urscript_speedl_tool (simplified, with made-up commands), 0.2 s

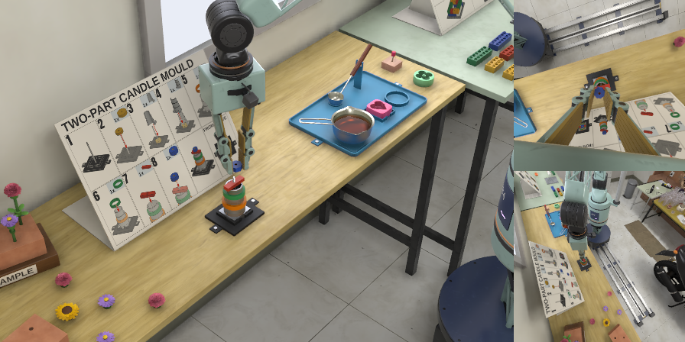R -45 1086 1374, 2 100 1, -91 2 -41, 24. Camera 1253, 0 63 78, 100 0 0

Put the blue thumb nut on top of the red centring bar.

speedl(in_tool([-0.001, 0.012, 0.049, -0.02, 0.03, -0.13]), a=5)
rq_move(227)
